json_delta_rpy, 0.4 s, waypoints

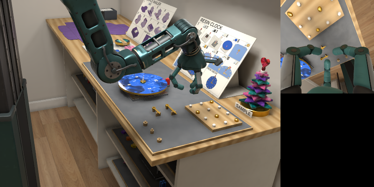R 487 143 977, 0 1 -100, -75 -66 0, 33, tips 0 -24 136, 21 12 136, -22 13 136. Base. Camera 140 -833 1467, 15 88 -45, 99 -15 4

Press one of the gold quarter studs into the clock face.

{"arm": {"position": {"x": 0.7, "y": -1.1, "z": 0.3}, "rotation": {"roll": 0.1, "pitch": 0.0, "yaw": 0.0}, "thumb": {"thumb_x": 0.0, "thumb_y": -0.3, "thumb_z": -0.5}, "index": {"index_x": -0.1, "index_y": 0.4, "index_z": -0.1}, "middle": {"middle_x": -0.2, "middle_y": -0.1, "middle_z": -0.1}}, "base": {"forward": 0.0, "left": 0.0, "turn_left": 1.7}}
